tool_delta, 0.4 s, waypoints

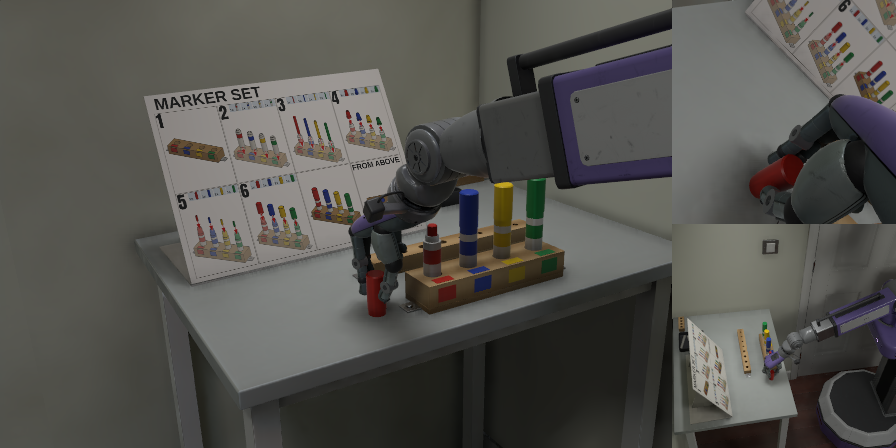R 34 387 844, 0 100 1, -56 0 83, 17, tips 16 31 122, 24 63 123, 6 63 122, -8 30 72, -16 31 64. Base. Camera 425, -2 33 94, 100 5 0

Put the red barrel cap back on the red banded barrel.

R500501496500500500485t502517494i499490498m500492497r500498494l500499495 B500500500
